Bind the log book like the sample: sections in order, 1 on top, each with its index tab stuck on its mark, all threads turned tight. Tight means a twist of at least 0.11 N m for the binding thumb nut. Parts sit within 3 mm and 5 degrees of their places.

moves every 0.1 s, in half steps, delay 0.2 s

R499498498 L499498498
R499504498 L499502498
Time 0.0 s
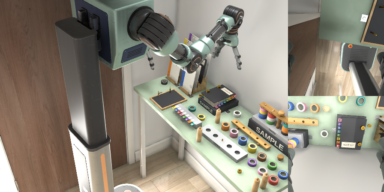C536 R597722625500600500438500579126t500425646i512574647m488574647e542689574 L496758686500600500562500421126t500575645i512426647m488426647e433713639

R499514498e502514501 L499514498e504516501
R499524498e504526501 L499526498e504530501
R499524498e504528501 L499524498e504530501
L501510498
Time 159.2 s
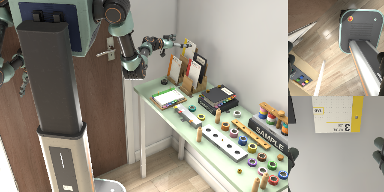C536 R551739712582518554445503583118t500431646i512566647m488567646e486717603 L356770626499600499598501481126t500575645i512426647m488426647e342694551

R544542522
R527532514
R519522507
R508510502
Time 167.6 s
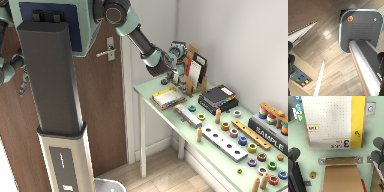C536 R542784666500600500449500586114t500434646i512565647m488564647e514707595 L356770626499600499598501481126t500575645i512426647m488426647e342694551

R499498496t500509500i500492500m500493500
R498498493500502500500t500512500i500489500m500489500
R499496489501504498500i500489500
R497494487t500507500i500489500m500490500
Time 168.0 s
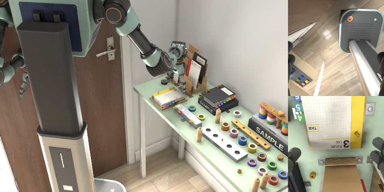C536 R542785666500600500449500586107t500438646i512562647m488561647e514707594 L356770626499600499598501481126t500575645i512426647m488426647e342694551

R498494485501504498500t500504500i500489500m500489500
R496494482t500504500i500489497m500489498
R498494479502506499500t500506500i500489493m500489494
R497494474502508499500t500508500i500488487m500488488
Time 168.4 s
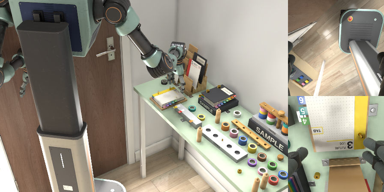C536 R542784664501600500452500587084t500447646i512548647m488548647e514707591 L356770626499600499598501481126t500575645i512426647m488426647e342694551

R495494472502508499500t500509496i500488486m500488485
R496494470501508498500t500509493i500489490m500489489
R494494469501510498500t500508490i500490495m500490494
R496494470502510499500t500511487i500490498m500490498
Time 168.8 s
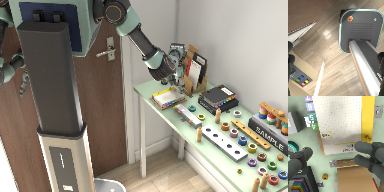C536 R541783658502600502456499590059t500456644i512532633m488533634e516706585 L356770626499600499598501481126t500575645i512426647m488426647e342694551

R496496468502508499500t500510490i500488500m500487500
R497498466501508498500t500509493i500489500m500489500
R495500465501510498500t500506497i500495500m500495500
R495500465502510499500t500505500i500496500m500496500
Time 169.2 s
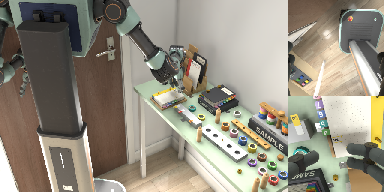C536 R541782652504600503462499593035t500469631i512521631m488521631e519703577 L356770626499600499598501481126t500575645i512426647m488426647e342694551

R494502467502510499500t500505500
R496504468501510498500t500508500m500498500
R496508470501508498500
R496508470502508499500t500506500
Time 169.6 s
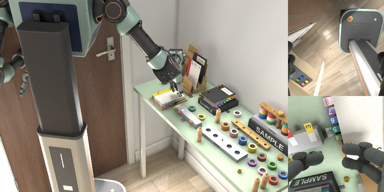C536 R540783645505600504469498595024t500475630i512516631m488515631e521700570 L356770626499600499598501481126t500575645i512426647m488426647e342694551

R496508470503508497500t500505500
R496510468503510497500t500499500i500499500
R494510469501510498500t500501499i500498499m500498499
R495510474501508498500t500502500i500499500m500500499
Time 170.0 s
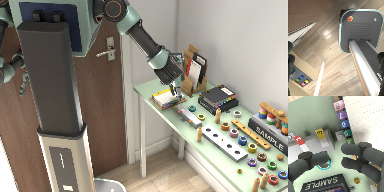C536 R539785638507600505475497597016t500482630i512515631m488515631e522696564 L356770626499600499598501481126t500575645i512426647m488426647e342694551

R498512479501506498500t500503499i500499499m500498499
R497514481501504498500t500504499i500498499m500498499
R497514487500504500500t500501500i500501500m500501500
R498516491m500501501
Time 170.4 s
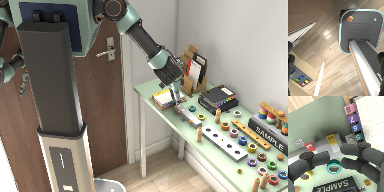C536 R539787633509600505480497598014t500483629i512514630m488514630e522695560 L356770626499600499598501481126t500575645i512426647m488426647e342694551

R499516498
R498514499
R498512499
R498510501
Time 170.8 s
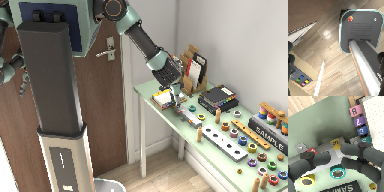C536 R539791631509600505482497598013t500484629i512514630m488514631e520696559 L356770626499600499598501481126t500575645i512426647m488426647e342694551

R499506502
R499504502
hold
R498500499
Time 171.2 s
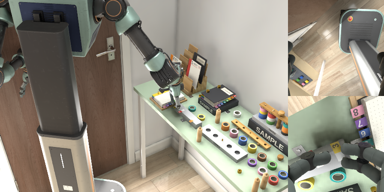C536 R539793631509600505482497598013t500484629i512515630m488514631e518698560 L356770626499600499598501481126t500575645i512426647m488426647e342694551

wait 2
R498506499
R498512499502502499500
R499516502
R500514500501502498500
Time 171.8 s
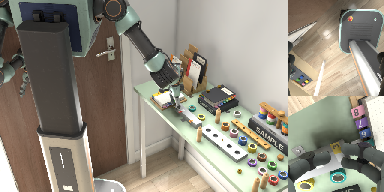C536 R539794631509600505482497598013t500484629i512515630m488515631e518699560 L356770626499600499598501481126t500575645i512426647m488426647e342694551

R499508502
hold
hold
Rt500504501i500496501m500497501
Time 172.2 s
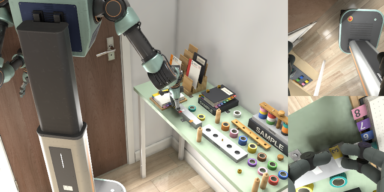C536 R539797632510599506483496599013t500484629i512515630m488514630e516701561 L356770626499600499598501481126t500575645i512426647m488426647e342694551

Rt500505501m500496501
Rt500505500i500495500m500496501
Rt500505500i500494500m500496501
Rt500499499i500494499m500496500
Rt500499499i500500499m500496500
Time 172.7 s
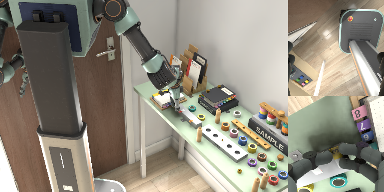C536 R539797631510599506484496599007t500487630i512511631m488511630e515701561 L356770626499600499598501481126t500575645i512426647m488426647e342694551

Rt500501499i500498499m500498500
Rt500504498i500498499m500501500
R501498498t500505498i500497499m500501500
R501490498
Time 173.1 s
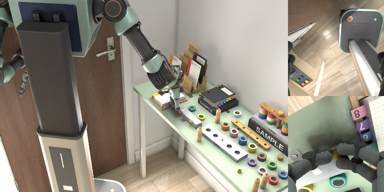C536 R539797632510599506484496599005t500486630i512510631m488506630e515701561 L356770626499600499598501481126t500575645i512426647m488426647e342694551

R501480502500498500500m500499499
R502476509500484500500i500497499
R502478515500468500500
R503484519500454500500
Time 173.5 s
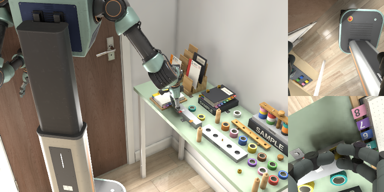C536 R539795632510599506483496598002t500489629i512509631m488507630e517699560 L356770626499600499598501481126t500575645i512426647m488426647e342694551

R504490524500446500500m500500501
R507492527498442499500
R507492529498440499500
R505494526500440500500t500502499
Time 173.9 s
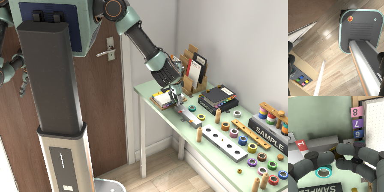C536 R540792635508599508454496589001t500489629i512509631m488507629e519698562 L356770626499600499598501481126t500575645i512426647m488426647e342694551

R505494526500440500500m500499500
R505494526500440500500t500503498i500496498
R505492528500440500500
R505492526500440500500
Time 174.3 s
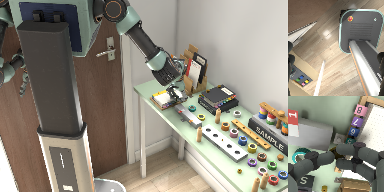C536 R541791641504599510421497561001t500489629i512508631m488506630e520699566 L356770626499600499598501481126t500575645i512426647m488426647e342694551

R505492526500440500500
R505494526500444500500
R506498524501448498500
R502516515501466498500
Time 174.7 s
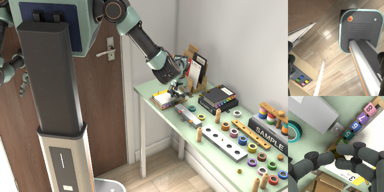C536 R542790647498599511402496522000t500489629i512508631m488506629e521701571 L356770626499600499598501481126t500575645i512426647m488426647e342694551

R498530506500484500500
R498522501500494500500
R498508499
hold
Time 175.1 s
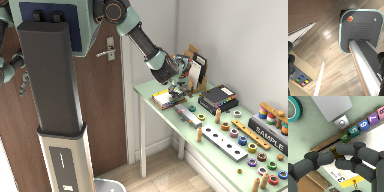C536 R543793651496599510400496496000t500489629i512508631m488506629e518703577 L356770626499600499598501481126t500575645i512426647m488426647e342694551

hold
R502506499496498499500
R504514499492496498500
R502516501
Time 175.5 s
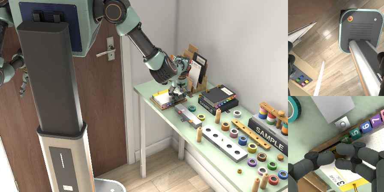C536 R543794651496599510400497495000t500489629i512508631m488506629e518704577 L356770626499600499598501481126t500575645i512426647m488426647e342694551

R498512499
R498506499
hold
Rt500504498m500499500
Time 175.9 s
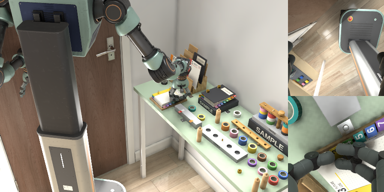C536 R544797650497600507400497493000t500489629i512508631m488505629e516706581 L356770626499600499598501481126t500575645i512426647m488426647e342694551

Ri500496498
hold
Rt500500499i500501499m500504501
Rt500491501i500510500m500513502
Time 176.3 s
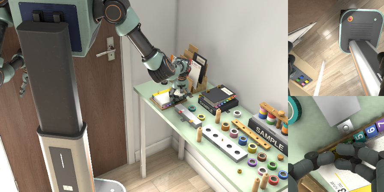C536 R544798650497600507400497493000t500489629i512508631m488505629e516706581 L356770626499600499598501481126t500575645i512426647m488426647e342694551

Rt500485501i500515500m500515501
Rt500484502i500516501m500514502
Rt500490501m500518502
Rm500517502
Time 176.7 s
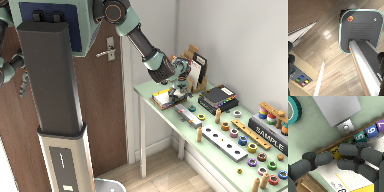C536 R544798650497600507400497493012t500483629i512515630m488511628e516706581 L356770626499600499598501481126t500575645i512426647m488426647e342694551

Ri500503500m500516502
R498500499i500502500
Rt500500499i500502500m500508502
R498498499m500505503
